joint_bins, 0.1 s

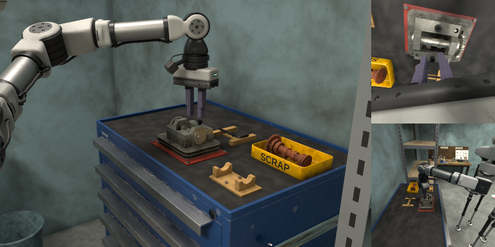R joints -33 112 88 85 68 94 -53, 778 -116 1063, 0 0 -100, 1 100 0, 22. Torso joints 634. Base. Camera -35 -618 1357, 79 52 -32, 55 -84 -1

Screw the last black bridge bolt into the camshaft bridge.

130 126 128 125 130 129 86 51 128 128 128 128
